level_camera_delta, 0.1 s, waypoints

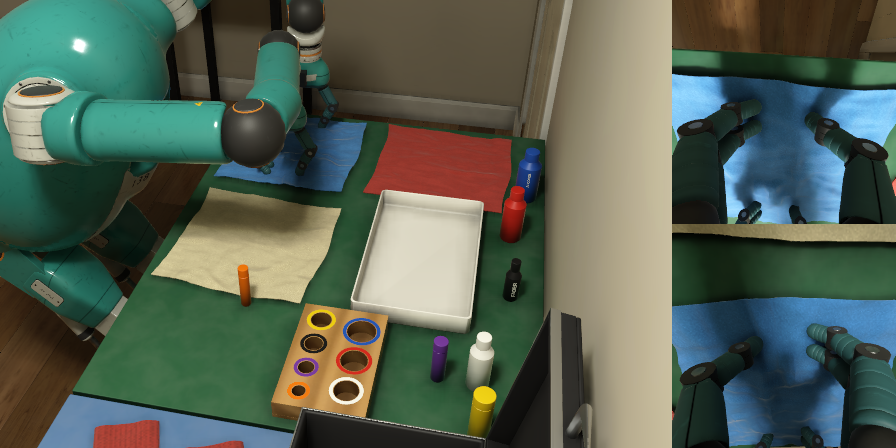R -100 830 1238, 0 100 -2, -98 0 21, 44, tips 0 -30 146, 12 31 147, -12 31 146. L -60 830 1404, -1 100 1, 98 1 -21, 44, tips 0 30 146, 12 -31 147, -12 -31 147. Base. Camera 847, 0 62 79, 100 0 0

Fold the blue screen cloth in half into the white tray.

R502503499501500499478t500516495i500487497m500487497 L502502500500500500479t500484495i500513497m500513497 B501499500
